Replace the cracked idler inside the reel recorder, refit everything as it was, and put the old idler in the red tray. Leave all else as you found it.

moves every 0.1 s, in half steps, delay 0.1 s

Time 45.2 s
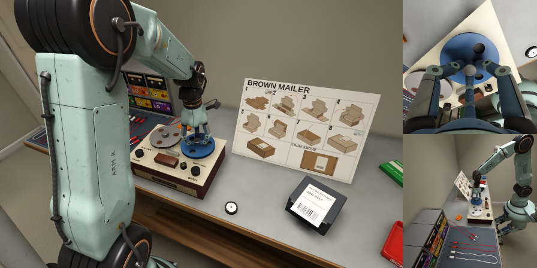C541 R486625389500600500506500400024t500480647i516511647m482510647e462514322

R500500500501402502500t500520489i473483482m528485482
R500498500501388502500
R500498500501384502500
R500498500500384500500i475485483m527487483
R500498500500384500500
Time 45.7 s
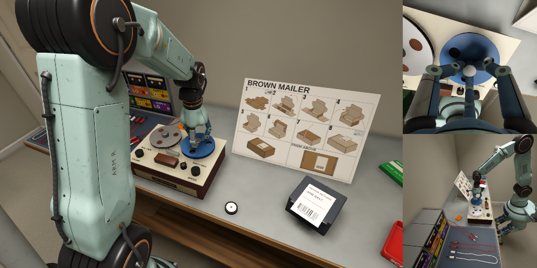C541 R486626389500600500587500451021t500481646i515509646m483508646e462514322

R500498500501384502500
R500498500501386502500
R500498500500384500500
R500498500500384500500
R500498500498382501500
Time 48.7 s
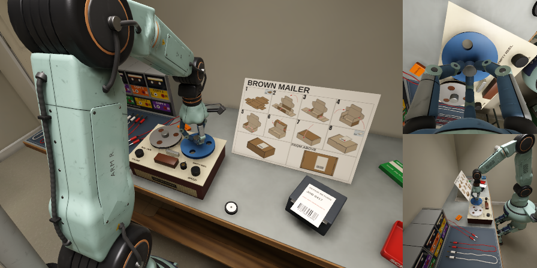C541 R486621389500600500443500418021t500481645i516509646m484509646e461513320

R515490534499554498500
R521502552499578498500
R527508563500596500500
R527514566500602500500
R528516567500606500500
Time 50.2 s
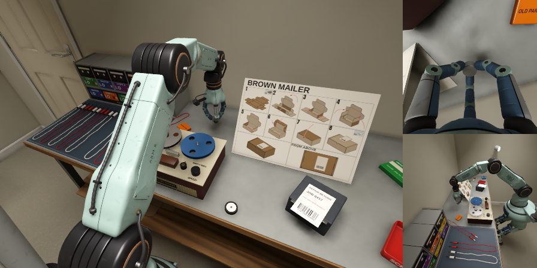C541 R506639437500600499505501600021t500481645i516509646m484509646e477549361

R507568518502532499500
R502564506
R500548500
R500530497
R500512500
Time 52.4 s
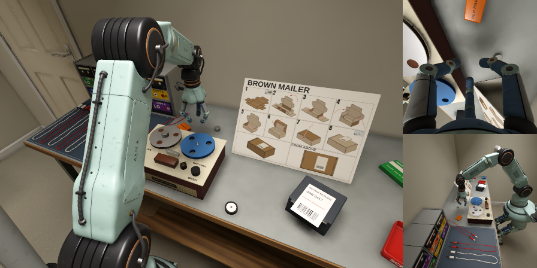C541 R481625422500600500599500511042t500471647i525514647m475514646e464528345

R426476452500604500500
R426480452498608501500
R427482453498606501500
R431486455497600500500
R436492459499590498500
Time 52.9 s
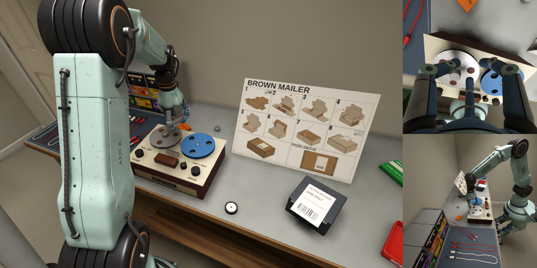C541 R461620409500600500566500425042t500472647i525514647m475514646e456518332

R453506471500566500500
R473516483498540501500
R489526493498520501500
R496532498
R500524500
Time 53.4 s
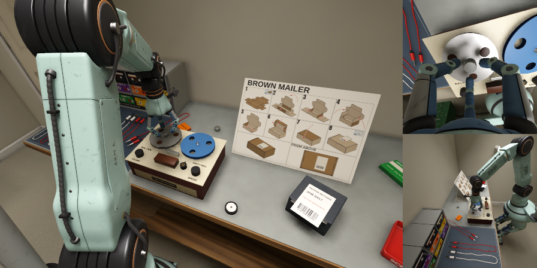C541 R454625404500600500536500407042t500472647i525514647m475514646e455517331

R500510500
R502502499
hold
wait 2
R500502500
hold
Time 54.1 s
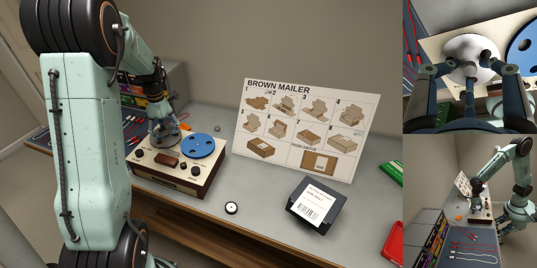C541 R455626404500600500536500407042t500472647i525514647m475514646e455518331

R500500500
hold
Rt500506500i496498500m504498501
hold
R499500498500498500500t500506500i496498500m504498500
Rt500506500i496498500m505497500
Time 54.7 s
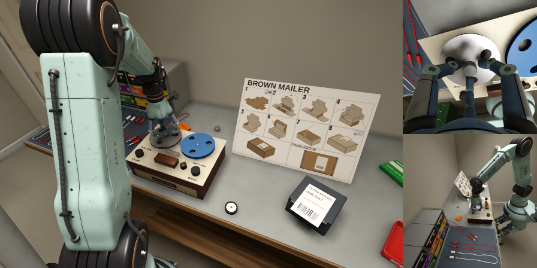C541 R454626404500600500537500407033t500477647i522513647m478513647e455518331

R500500500500498500500t500506500i496498500m505497500
R500500500500496500500t500503500i496497500m505497500
R500500500500494500500t500500499i496497500m505497500
R500500500500486500500t500503499i499499500m502499499
R500500500500476500500t500512495i490494494m511494494
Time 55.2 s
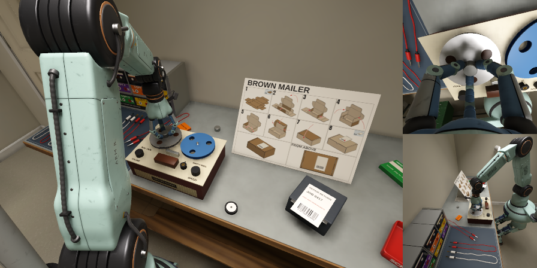C541 R454626404500600500542500409025t500480647i518510647m482510648e455518331

R500500500500462500500t500519491i480489488m521489487
R500500500500446500500t500524487i474485482m527485482
R500498500501422502500t500522488i475485484m526486483
R502498499501402502500i476484484
R502498499500392500500
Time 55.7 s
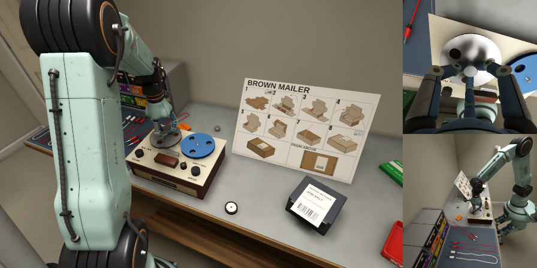C541 R454627404500600500587500450021t500483646i516510646m483509646e455518331

R502496499500390500500
R502496499500388500500
R501498502500392500500
R501498502498392501500
R501496502500390503500
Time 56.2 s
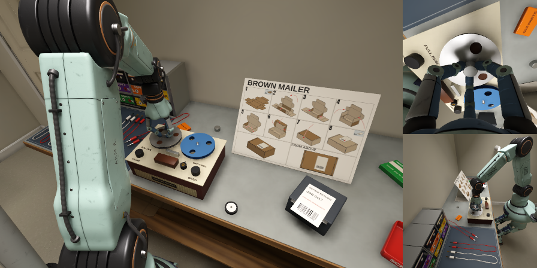C541 R454627404500600500588500548021t500483646i516510646m483509646e455518332

R501496502501390502500
R501496502501392502500
R501496502500390500500
R500496503500390500500
R500496503501390502500
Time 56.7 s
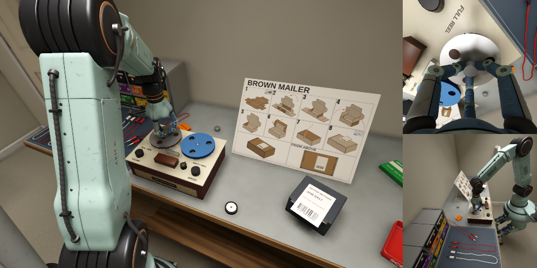C541 R454626404500600500505500600021t500483646i516510646m483509646e455518331

R500496503501390502500
R500496503501392502500
R500496503500392500500
R498496501500390500500
R498496501501390502500
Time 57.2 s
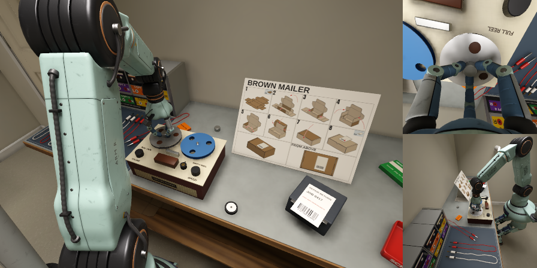C541 R455626404500600500417500556021t500483646i516510646m483509646e455517331

R498496501500390503500i477484484m527487483
R497496502500392500500
R498496501500390500500
R497496500501390502500
R497496500500392503500
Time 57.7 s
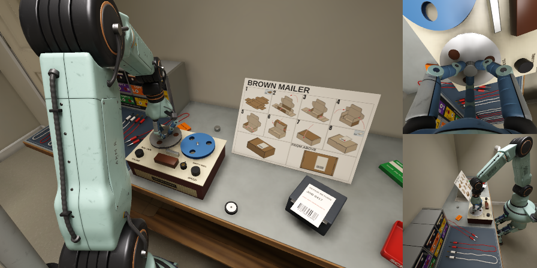C541 R455626404500600500410500457021t500483646i517509646m484509646e455517331

R499496498500392500500
R499496498500390500500
R499496498500398500500
R499496498500438500500
R499496498500478500500
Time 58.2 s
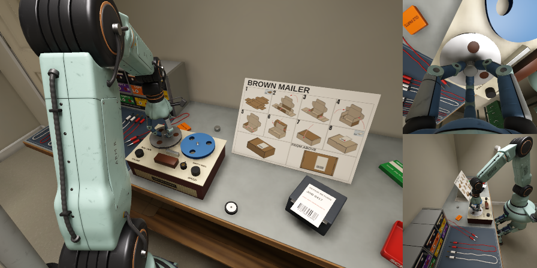C541 R454626404500600500475500403021t500483646i517509646m484509646e455517331

hold
hold
R499496498500504500500t500516492i481488488m519489488
R499496498500510500500t500506498i493496497m507496497
R502496499500522500500t500499500i501501500m499500500
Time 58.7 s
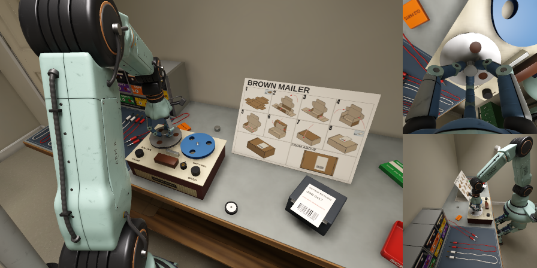C541 R454626404500600500474500404022t500482647i518509646m484510646e455517331

R502498499500536500500t500497500i502502500m497501500
R500498500500568500500t500496500i503503500m496502500
R500498500500598500500t500493499i505504500m494502500
R500500500499610498500i503502500
R500502500499612498500t500497500i501501500m497501500
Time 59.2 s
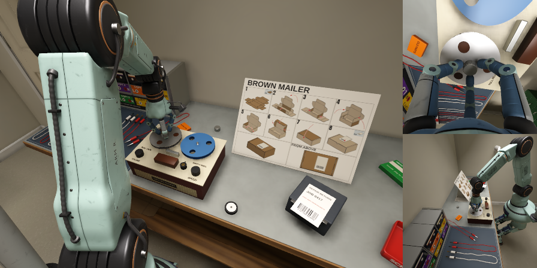C541 R454626404500600500418500443035t500474646i523513646m478513647e455517331

R500502500500612500500
R500500500500614500500
R500500500500612500500
R500500500500614500500
R500500500499612498500
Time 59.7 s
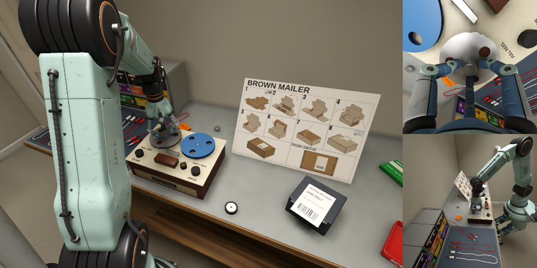C541 R454626404500600500410500543036t500474647i523513646m477513647e455517331

R500500500499614498500
R500500500500614500500
R500500500500614500500
R500500500500612500500
R500500500499614498500
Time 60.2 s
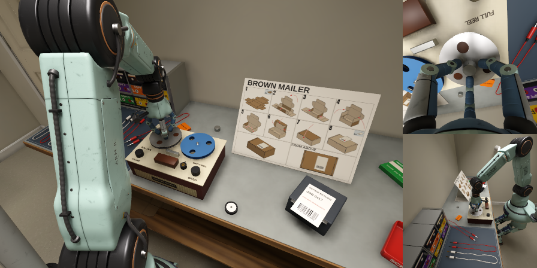C541 R454626404500600500494500600036t500474647i523513646m477513647e455517331

R500500500499614498500
R499500498502612499500
R499500498502614499500
R500500500500614500500
R501500502500614500500
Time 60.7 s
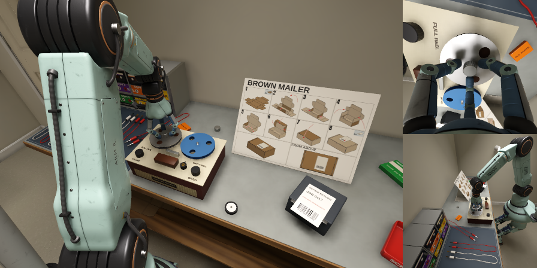C541 R454626404500600500584500554036t500474647i523513646m477513647e455517331

R500500500499614498500
R500500500499612498500
R500500500502608499500
R500500500502566499500
R500498500500524500500
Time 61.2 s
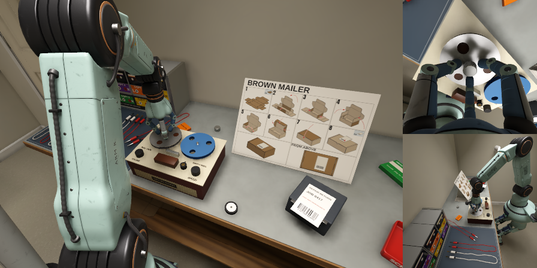C541 R454626404500600500594500466036t500474647i523513646m477513647e455517331

R500500500
hold
hold
hold
R500500500500498500500t500505500i496498500m504498500
R500500500500496500500
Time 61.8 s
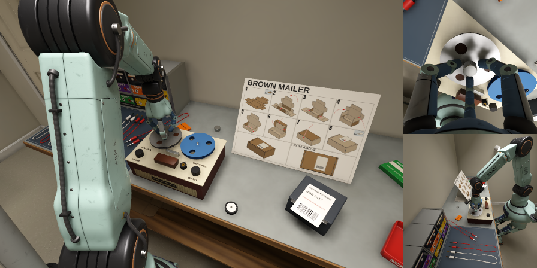C541 R454626404500600500594500465035t500475647i522513646m478513647e455517331

R500500500500494500500t500506500i496498500m504498500
R500500500500490500500t500505500i496498500m504498500
R500500500500480500500t500505500i496498500m504498500
R500500500500466500500t500501500i499499500m504498500
R500500500500436500500t500508496i491494495m510495495
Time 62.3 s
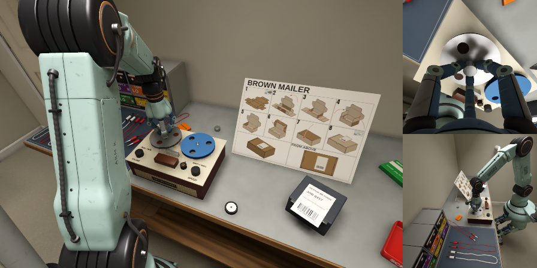C541 R454626404500600500598500481025t500481648i518511647m482510647e455517331

R500500500500406500500t500516492i482488489m519490489
R500498500500390500500t500522488i474484483m527486482
R501498502500386503500i475485483m526486483
R501498502500388503500i476485484
R501496502501386502500m526487483
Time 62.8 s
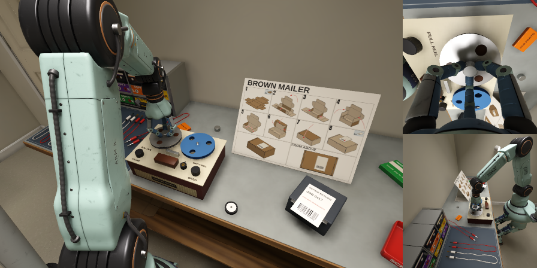C541 R454626404500600500571500571021t500482646i516510646m483509646e455518331

R500496500500386500500
R501496502500384500500
R501496502501386502500
R501496502501390502500
R500496503500388500500
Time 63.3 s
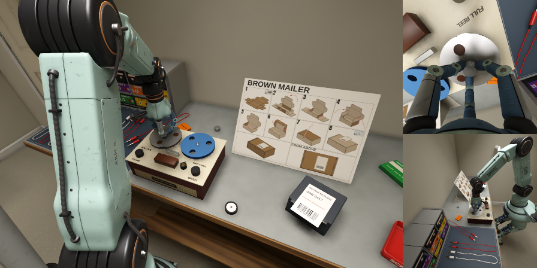C541 R454626404500600500473500596021t500482646i516510646m483509646e455517331

R498496501500386500500
R498496501501384502500
R498496501501386502500
R498496501500386500500
R498496501500390500500
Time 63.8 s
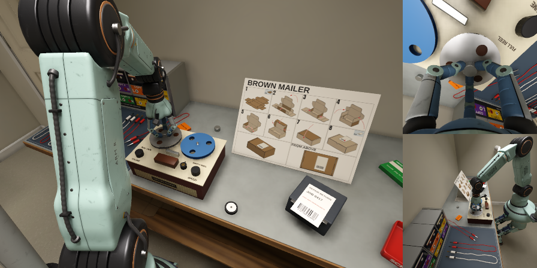C541 R455626404500600500403500523021t500482646i516510646m483509646e455517331

R498496501498388501500
R498496501500388503500
R498496501501386502500
R497496500501388502500
R497496500500386500500
